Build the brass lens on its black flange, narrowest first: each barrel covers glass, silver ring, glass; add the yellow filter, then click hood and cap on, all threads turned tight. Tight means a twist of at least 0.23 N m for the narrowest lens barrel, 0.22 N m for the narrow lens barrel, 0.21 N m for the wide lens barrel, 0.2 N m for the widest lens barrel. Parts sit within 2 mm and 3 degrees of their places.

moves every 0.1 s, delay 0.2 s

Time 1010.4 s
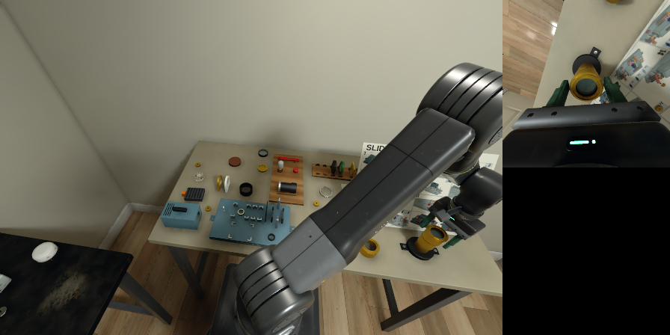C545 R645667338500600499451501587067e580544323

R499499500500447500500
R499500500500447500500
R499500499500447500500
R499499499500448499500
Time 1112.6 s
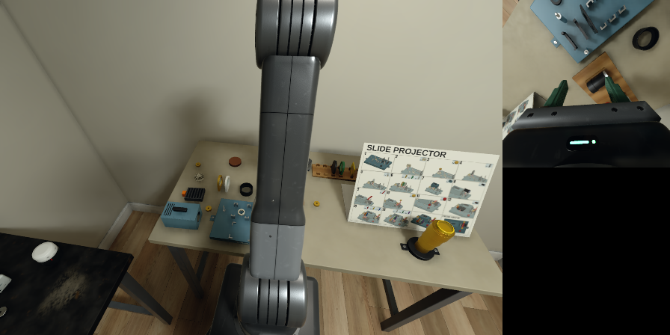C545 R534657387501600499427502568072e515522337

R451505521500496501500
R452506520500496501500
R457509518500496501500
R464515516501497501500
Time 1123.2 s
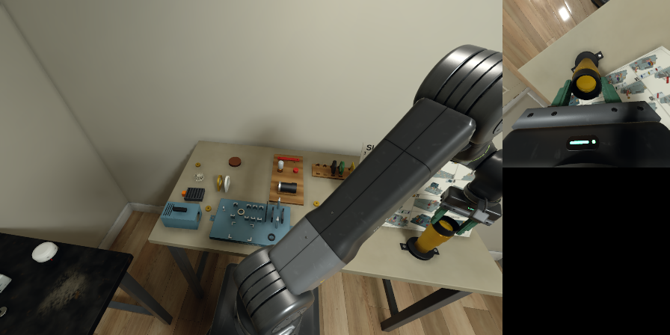C545 R645652338500600499418501558054e574537320

R499510499
R499511500
R499511499
hold
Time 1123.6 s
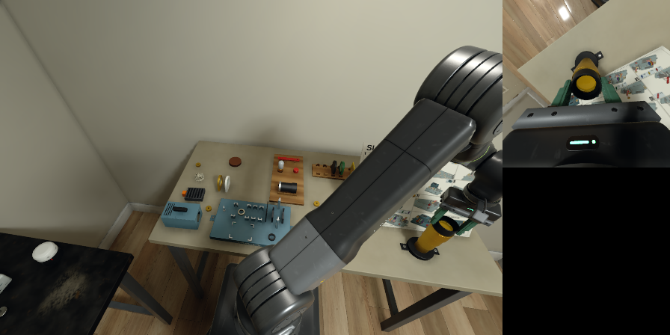C545 R646653339500600499418501558054e575538320

hold
R499506499
R499501499
R499498499
R499497499
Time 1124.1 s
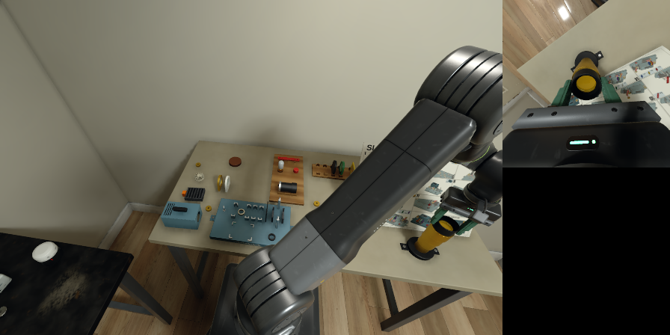C545 R646653339500600500418500558054e575537320

hold
hold
R499498499
R499499499
hold
hold
R499499499499500500514
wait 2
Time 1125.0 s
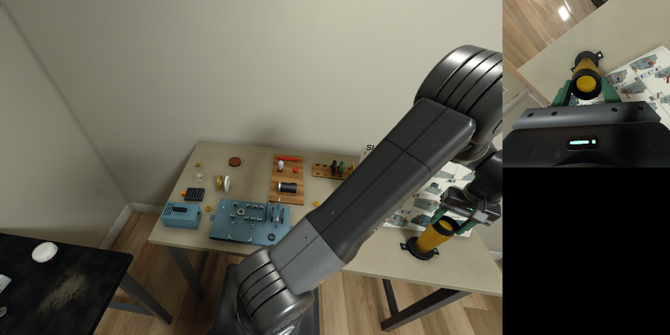C545 R645653338500600500418500558054e574537320

hold
hold
R499500499
hold
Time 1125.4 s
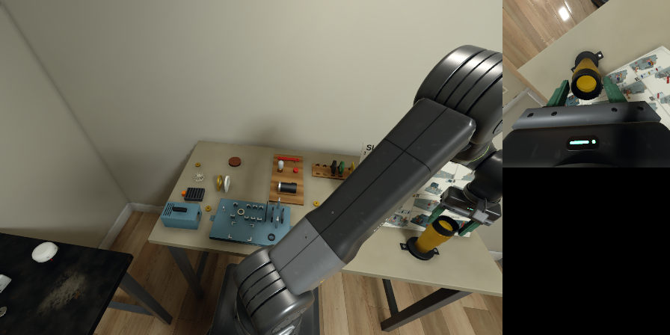C545 R645653338500600499418501558068e574537320

hold
hold
R498490500
R497480501500499499500
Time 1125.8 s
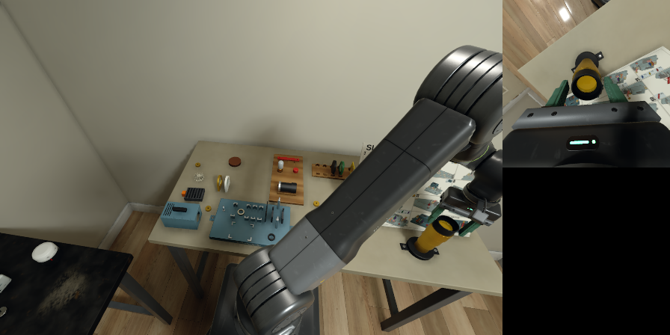C545 R645653338500600499418501558068e574537320

R492474504
R485476508500499500509
R475484515
R466493521500498500500
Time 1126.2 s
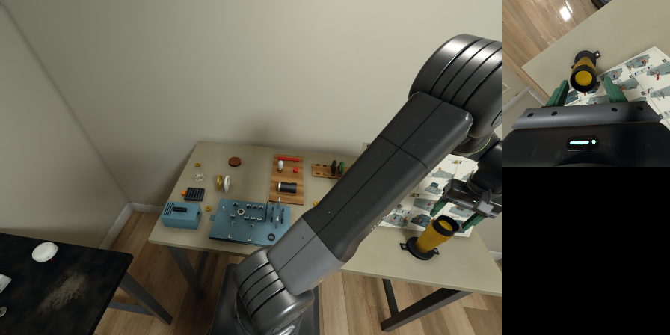C545 R643644340501600499418502557068e570534319

R460500526
R456504528501498500500
R454506529
R454506529500499501500
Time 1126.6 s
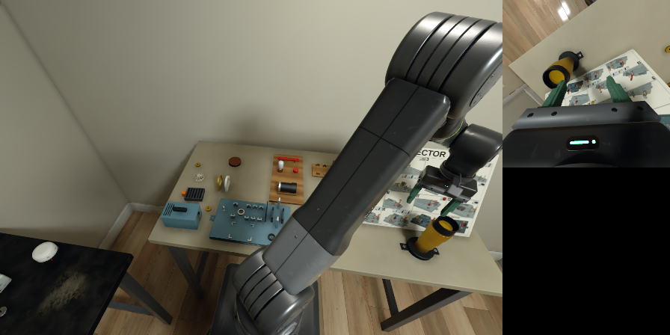C545 R628642350501600499416502555077e560528321

R455506529500498501500
R455506529
R455506529500499500500
R454506529500499500500
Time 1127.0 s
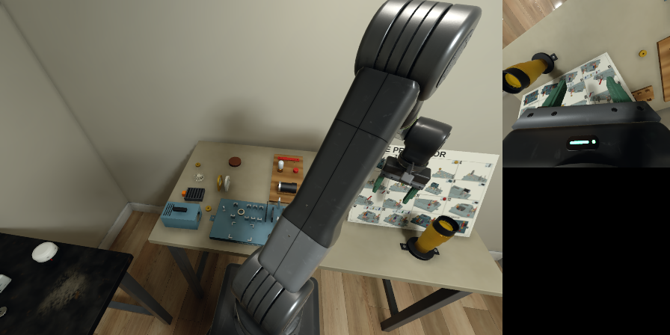C545 R608646363501600499415501552077e550525326

R454506529501499500500
R454506529501498501500
R455506529
R455506529500498500500
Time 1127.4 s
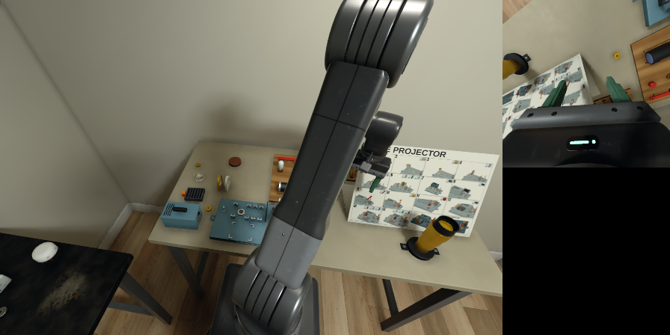C545 R588648377501600499414502551077e541524332

R455506528
R455505528501498501500
R455505529
R455506529
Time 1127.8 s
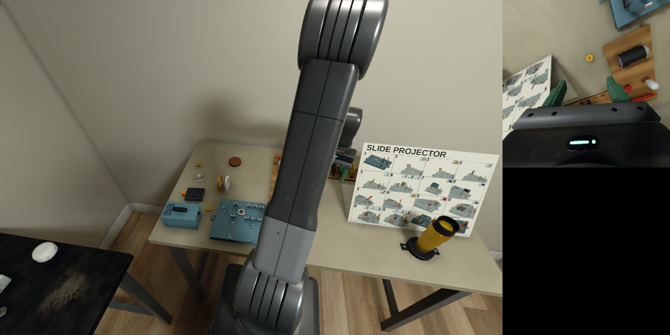C545 R569651390501600498413502549077e532525338

R455507529500499500500
R455506529500498500500
R455506529
R455505528501498501500
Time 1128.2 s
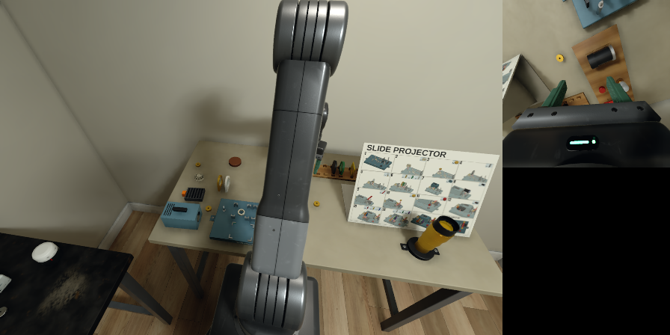C545 R549654403501600498412502547077e522528345

R456506528
R456506529501498500500
R455506529
R455506528500498501500
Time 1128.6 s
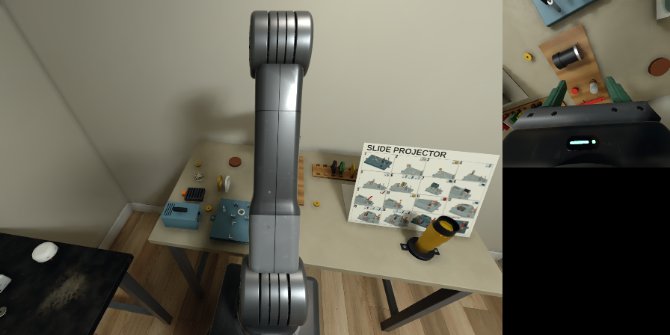C545 R529657417501600499411501545077e512532353

R456506528
R456506529
R456506529501499500500
R456506528501498500500
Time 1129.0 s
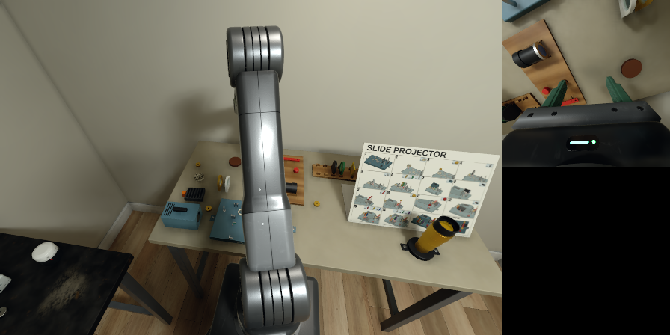C545 R509660430501600498410502543077e502539360

R459508526
R464512523500498501500
R473520517
R482526511501498500500
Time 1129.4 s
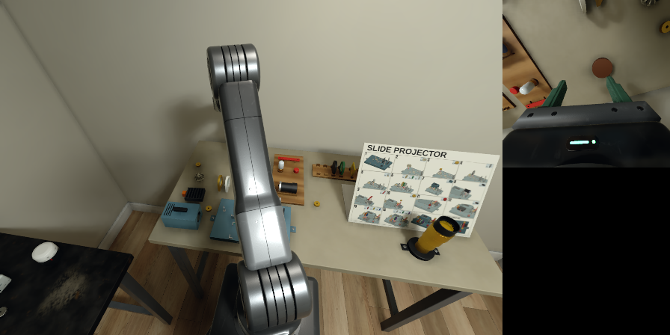C545 R490664442501600499409502541077e492549367

R491525505
R498520501
R501511499500500501500
R501503499
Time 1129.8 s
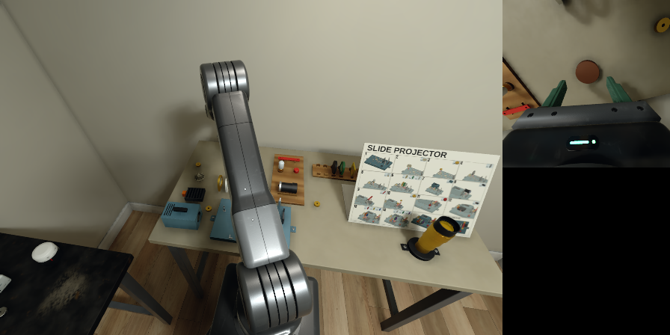C545 R483675447502600499408502539077e486559373

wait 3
R501499499
R503499499
hold
hold
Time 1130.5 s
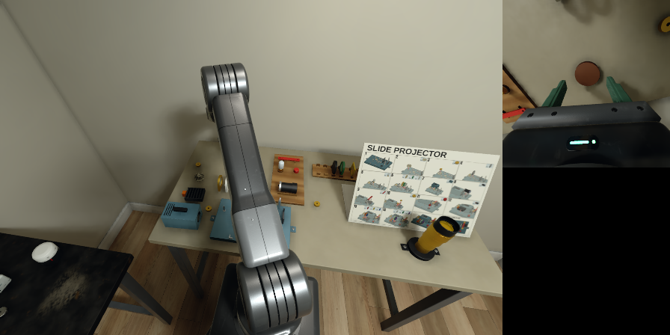C545 R483677447501600499408501539077e486561374

hold
hold
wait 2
R500504499
R499511499
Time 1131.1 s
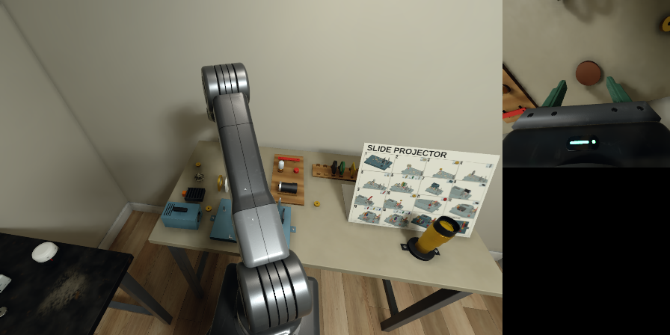C545 R484677447501600499408501539077e486561374

R498519499
R498523499
R499519499
R500513499
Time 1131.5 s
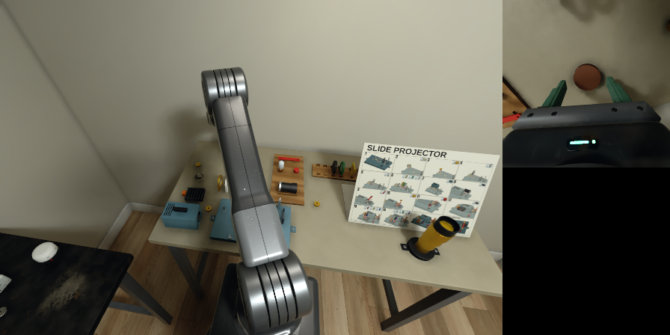C545 R483683447501600499408501539077e486564376

R501506499
hold
hold
R501499499500500500460
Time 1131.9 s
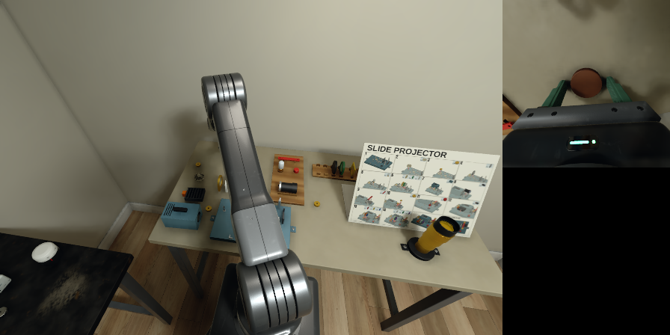C545 R483689447501600499408501539077e485568378

R500499499500500500460
R500499499500500500460
hold
R501499499501500500460
R501499499501500500490
R501499499500500500490
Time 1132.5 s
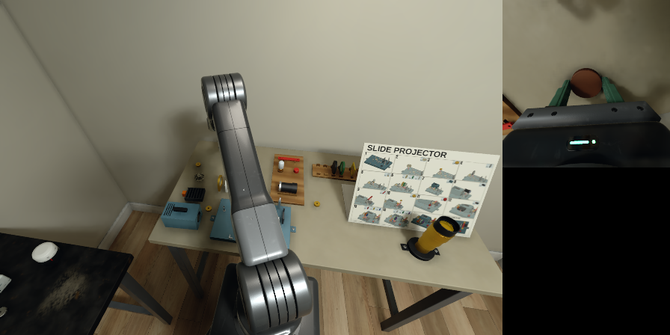C545 R483689447501600499408501539059e485568378

R501499499500500500490
hold
hold
hold
hold
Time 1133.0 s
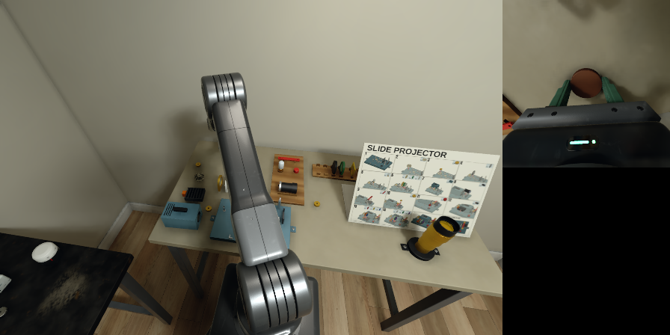C545 R483689447501600499408501539059e485568378

R501490499
R501478499
R502464498
R504456496
R511459492
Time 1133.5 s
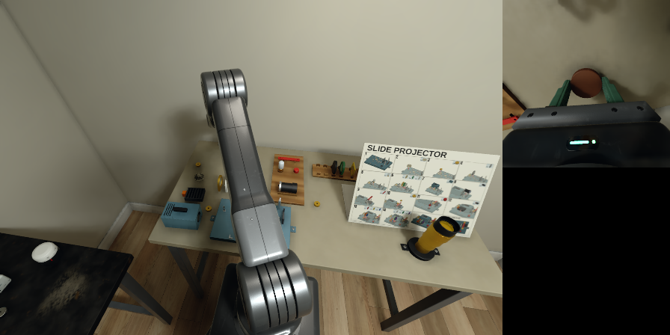C545 R483682447501600500408501539059e485565377

R519468487
R529478481
R537484475
R543488471
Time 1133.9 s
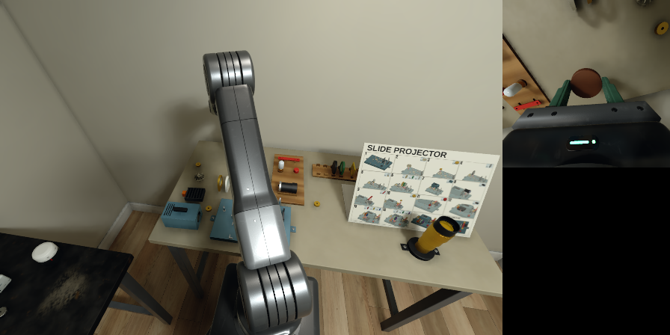C545 R489666443501600500408501538059e489553370

R545490470
R545491470
R545492470
R545492469
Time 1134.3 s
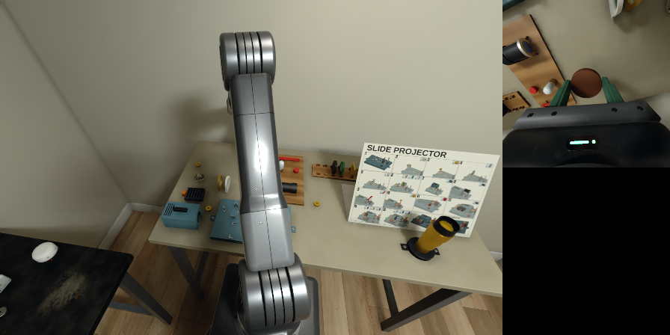C545 R508661431501600500408501539059e499542362

R545491469
R545491470
R545491470
R544491470
